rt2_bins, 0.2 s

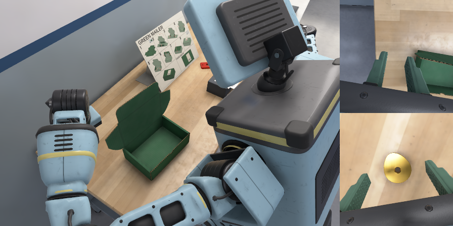R 482 -754 61, 17 -20 -97, -72 -70 2, 92. L 467 407 268, 26 0 -97, -1 -100 0, 30. Base. Camera 7 509 834, 45 -48 -75, -73 -68 0

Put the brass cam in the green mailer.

0 129 127 114 128 128 128 42 128 128 128 128 128 128 185 128 128 128
